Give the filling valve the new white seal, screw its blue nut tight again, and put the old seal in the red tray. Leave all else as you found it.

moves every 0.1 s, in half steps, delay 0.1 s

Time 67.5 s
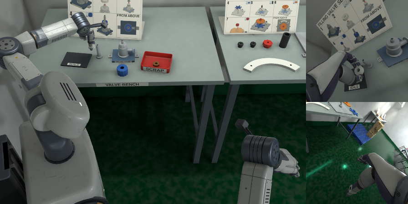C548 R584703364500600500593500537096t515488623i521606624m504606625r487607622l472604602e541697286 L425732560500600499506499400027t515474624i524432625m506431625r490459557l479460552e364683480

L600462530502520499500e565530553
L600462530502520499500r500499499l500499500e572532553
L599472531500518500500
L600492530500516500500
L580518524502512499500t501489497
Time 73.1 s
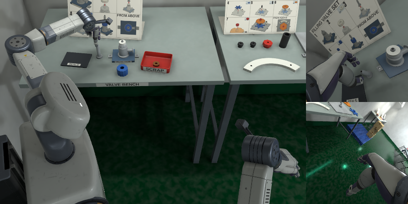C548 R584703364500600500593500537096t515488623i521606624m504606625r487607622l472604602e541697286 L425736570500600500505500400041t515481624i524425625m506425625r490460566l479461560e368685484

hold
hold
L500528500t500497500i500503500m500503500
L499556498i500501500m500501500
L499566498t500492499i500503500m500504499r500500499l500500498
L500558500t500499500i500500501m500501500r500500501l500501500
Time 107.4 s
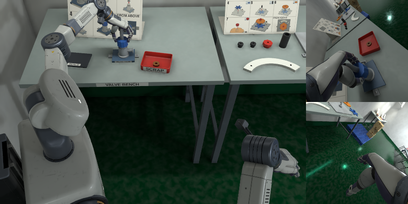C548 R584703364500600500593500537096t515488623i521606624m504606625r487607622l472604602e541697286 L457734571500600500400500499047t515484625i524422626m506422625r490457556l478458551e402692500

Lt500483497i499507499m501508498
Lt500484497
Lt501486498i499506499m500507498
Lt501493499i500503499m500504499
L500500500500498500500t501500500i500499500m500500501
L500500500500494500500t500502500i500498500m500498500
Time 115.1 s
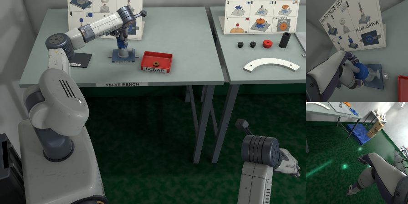C548 R584703364500600500593500537096t515488623i521606624m504606625r487607622l472604602e541696285 L457734571501600500568499427063t515492624i524415625m506414626r490460566l478460559e408694500

L502502496498400504500l501501501
L500500497498410501500
L500500497497438500500
L500502497498472501500
hold
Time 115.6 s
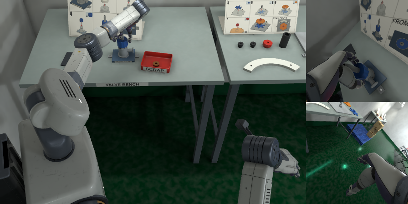C548 R584703364500600500593500537096t515488623i521606624m504606625r487607622l472604602e541696285 L457734571501600500598499482063t515492624i524415625m506414626r490460566l479461560e432694500

hold
L500500500500502500500t500497500i500502500m500503500
L500500500500504500500t500495500i500510500m500505500
L500500500500504500500t500495500i500505500m500505500
L500500500500506500500t500495500i500505500m500505500
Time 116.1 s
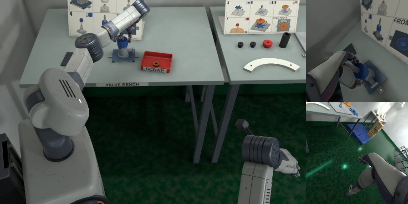C548 R584703364500600500593500537096t515488623i521606624m504606625r487607622l472604602e541696285 L457734571500600500598500481055t515489624i524420626m506418626r490460566l479461560e431694500

L500500500500508500500t500496500i499500500m500505500
L500500500500514500500t500496500m500505500
Re502500499 L500500500500544500500t500494500i500504500m500503499e440496504
L500500500500576500500t501481497i500511498m500509497r500499498l500500498
L499500498499598498500t502469492i499518497m500516495r500500497l500500497
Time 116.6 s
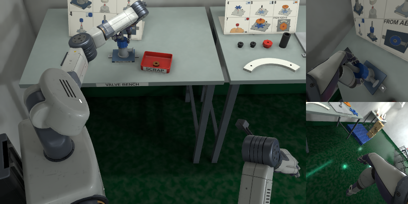C548 R584703364500600500593500537096t515488623i521606624m504606625r487607622l472604602e541696285 L457735571500600500587500451049t515485625i524421626m506422625r490460566l479461559e419694501

L500500500499608498500t502468492m500516495l501500497
L500500500500614500500i498517497m500516496r500500497l501499497
L500500500500616500500t501473494i498515498m501515497r500500497
L500500500499614498500t500477495i498513498m501512497r500500497l500500498
L500500500499612498500t500481496i499511498m501511497r500500497l500500498e425492476
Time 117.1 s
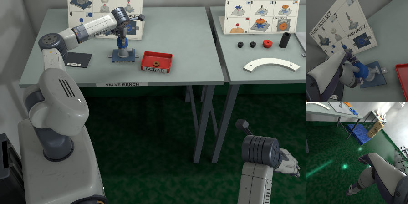C548 R584703364500600500593500537096t515488623i521606624m504606625r487607622l472604602e541696285 L457735571499600499505500400047t516484624i524422625m506422625r490460561l479460555e391692496

L502500499500606497500t499487498i499509499m500508498l500500498
L500500500500596497500t499489498i499508499r500499497l500499498
L500500500499590498500m500508498l500499498
L500500500499590498500t501488498m501509498
L500500500499590498500t501485498i499510499m501510498r499499499l500499499
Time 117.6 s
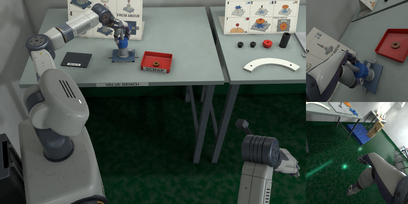C548 R584703364500600500593500537096t515488623i521606624m504606625r487607622l472604602e541696285 L457735571499600500432499427048t514484624i524422625m505421625r491459557l479460552e384691494

L500500500499588498500t501482497i499511498m501511497l500499499
L500500500499586498500m500511498r499499499
L500500500500586500500r500499499
Re502500499 L500500500500564500500i498510499r500498499e583498521
L500500497500532500500
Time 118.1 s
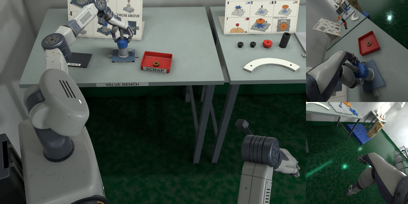C548 R584703364500600500593500537096t515488623i521606624m504606625r487607622l472604602e541696285 L457735571500600500400500499047t515485624i524423625m506422625r490458556l478458551e402693500

L499498498
hold
L500500500500500500500t502484498i499509499m501509498
Lt501492499i500504499m500504499
L499500498500496500500t499500500i500499500m500499500
L499500498500492500500t500502500i500497500m500498500
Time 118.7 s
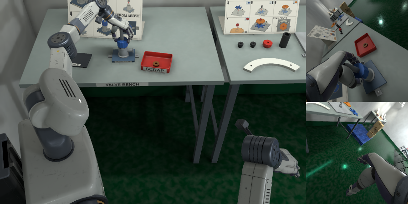C548 R584703364500600500593500537096t515488623i521606624m504606625r487607622l472604602e541696285 L457735571500600500400500503048t515486624i524422625m506422626r490457556l478458551e404693500

L499498498500488500500t500504500i500496500m500496500
L500500500501466502500t501507500i500493500m500493500r500502502l500501501
L498500501501432502500t501505500r500501504l500501503
L497500500500412500500m501496500r500503504l501503504
L499498498500410497500i500499500m501499500r500501506l501501505e434498478
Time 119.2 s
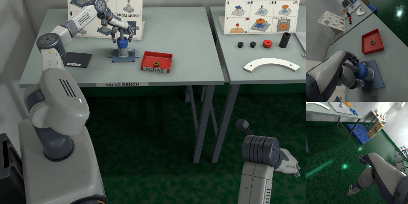C548 R584703364500600500593500537096t515488623i521606624m504606625r487607622l472604602e541696285 L457735571499600500408499460063t515492624i524414625m506414626r490459559l478460554e389692496

L502500499502412499500r500501503
L503500500500412500500r500500502l500500503
L503498500499410498500r500500502
L501500502500408500500l500500502
L500500500500400500500r500500502
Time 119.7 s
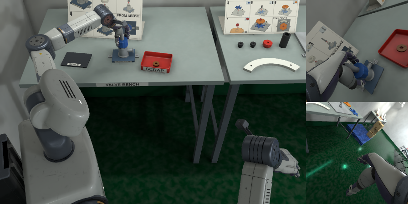C548 R584703364500600500593500537096t515488623i521606624m504606625r487607622l472604602e541697285 L457735570500600499457499410063t515492624i524414625m507414626r490460564l478461558e384691494

L503500500500390500500r500500502
L501502502501386502500
Re502500499 L501502502500386503500e598510527
L500500500498388501500
L500498500498390501500
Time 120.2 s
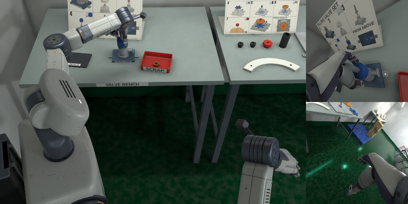C548 R584703364500600500593500537096t515488623i521606624m504606625r487607622l472604602e541697285 L457735571501600500560500420063t515492624i524414625m507414626r490460566l478461559e405694500

L502502499498394501500
Re502500499 L503502498498404501500e622496500
L502502496497436502500
L500498497498472501500
hold
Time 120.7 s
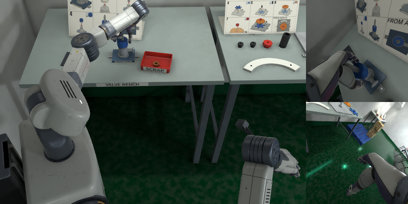C548 R584703364500600500593500537096t515488623i521606624m504606625r487607622l472604602e541697285 L457735571500600500597500474063t515492624i524414625m507414626r490460566l478461559e427694501

L497500500
Lt500496500i500504500m500504500
L500502500498502501500t500487500i500512500m500512500
L500500500500504500500m500512500
L500500500500506500500t500493500i499503500m500503499
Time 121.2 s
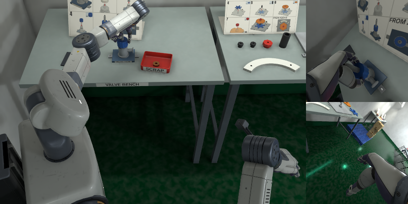C548 R584703364500600500593500537096t515488623i521606624m504606625r487607622l472604602e541697285 L457735571500600500597500474050t515486624i524421626m507421626r490460566l478461559e428694501

L500500500500506500500t501482497i499506499m500506497r500500498l501500498
L500500500500506500500t502469492i498513497m499512495r500500497
L500500500500510500500t502465491i498516497m499515496l501500497
L498498501500536500500t502464489i498519496m500518495r500500497
L498498501500568500500i499520496r500500497l500500498
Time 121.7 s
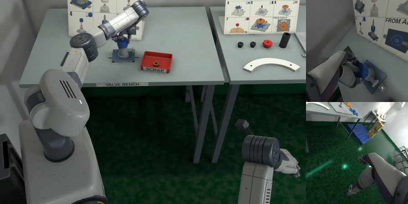C548 R584703364500600500593500537096t515488623i521606624m504606625r487607622l472604602e541697285 L457735570500600500594500466047t515483624i523421625m505422625r490460563l479461557e426694501

L497498500500588500500m500518495l500500498
L498498501502594499500t503466490i499518496m500517495r500500497l500500498
L498500501502596499500t503467491i498517497m500516496l500499498
L500500500499594498500t503469492i498515497m500514496r500499497l500499498
L500498500500582500500t503471493m500513497l500499498
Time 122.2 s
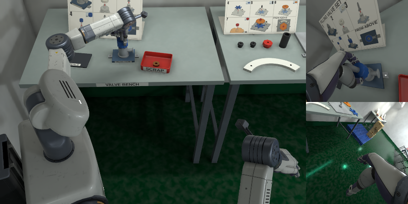C548 R584703364500600500593500537096t515488623i521606624m504606625r487607622l472604602e541697285 L457735570500600500535500406046t515484624i524422625m506422625r490460559l479460553e398694498

L501498502502566499500t502472494i498514498l500499498
L501498502500556497500t501473494r500499499
L503498500499554498500m500512497l500499499
L502498499500554500500t501473494i499513498r499499499
L502498499502554499500
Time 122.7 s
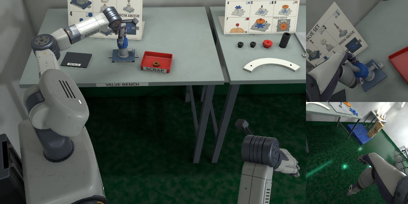C548 R584703364500600500593500537096t515488623i521606624m504606625r487607622l472604602e541697285 L457735571499600499482499402047t517484624i523422625m506423625r490458557l478458551e387692495

L502498499500554497500t499472493i499515497m500513497r499499499
L503498500500556497500t498471492i499516497r500498499
L504498499502544499500t495470492
L505498496500532500500
L502500499500490500500t490469492i500517497
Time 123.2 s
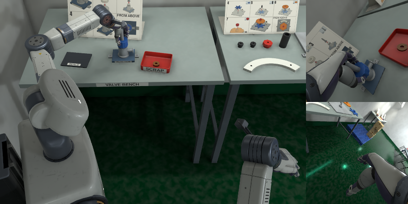C548 R584703364500600500593500537096t515488623i521606624m504606625r487607622l472604602e541697285 L456735571500600500445500416045t522483624i522421625m505424625r490457556l478458551e384691493

hold
Lt490469491
hold
hold
L503498500t495481496i500510499m501508498
L503498500498504501500t499497500i500502500m500501500
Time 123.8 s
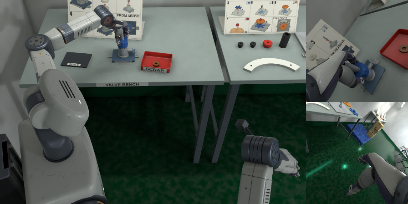C548 R584703364500600500593500537096t515488623i521606624m504606625r487607622l472604602e541697285 L456735571500600500454500411046t518484624i523422625m505424625r490457556l478458551e384691494

L504498499t500502500i500498500m500498500
Lt500503500i500496500m500496500
L503498498t499508500i500492500m500492500r500501501l500501501
L502492499t498516499i500486500m501483499r500501502
L500470500500500500500t498512500i501491500m501488500r500502506l501502505
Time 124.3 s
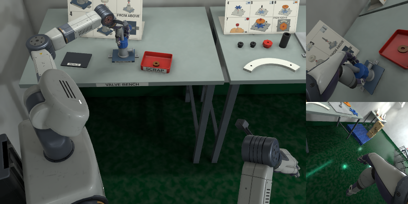C548 R584703364500600500593500537096t515488623i521606624m504606625r487607622l472604602e541697285 L457735571500600499452499412059t518490625i523415626m505417625r490457556l478459551e384691494

L498444501500498500500t498506500r500501504l501501503
L500416500500492500500r500502506l501501506
L502400499500488500500t499499500r500501505
L499396496500486500500t499499500l500501504
L496400488500484500500l500500502
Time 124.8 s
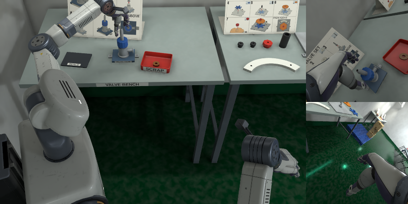C548 R584703364500600500593500537096t515488623i521606624m504606625r487607622l472604602e541697285 L457716571500600500458500409077t516499625i524408626m506407625r490460564l479461558e387691495

L489416463498482501500r500500501
L483438434498480501500
L476464412501480502500
L473484401501482502500
L471496398498484501500e446502477
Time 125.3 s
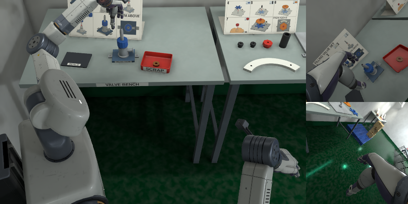C548 R584703364500600500593500537096t515488623i521606624m504606625r487607622l472604602e541697285 L453699556500600501473501404076t515499625i524408626m506407625r490460566l479461560e386690494

L472498400497486500500e454506478
L478500418497490500500
L486502440498494501500
L492502468
hold
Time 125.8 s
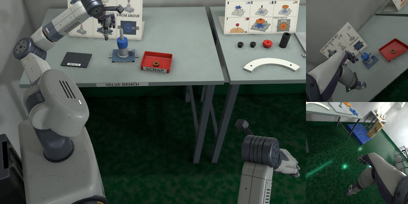C548 R584703364500600500593500537096t515488623i521606624m504606625r487607622l472604602e541697285 L448698535500600501483501401076t515499625i524408626m506407625r490460566l479461560e375691489

hold
hold
hold
hold
hold
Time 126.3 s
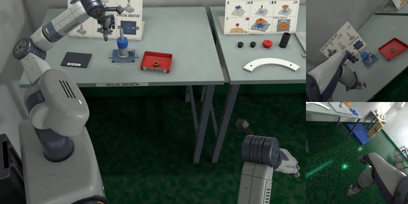C548 R584703364500600500593500537096t515488623i521606624m504606625r487607622l472604602e541697285 L448698535500600500483500401076t515499625i524408626m506407625r490460566l479461560e374691489

hold
hold
hold
hold
hold
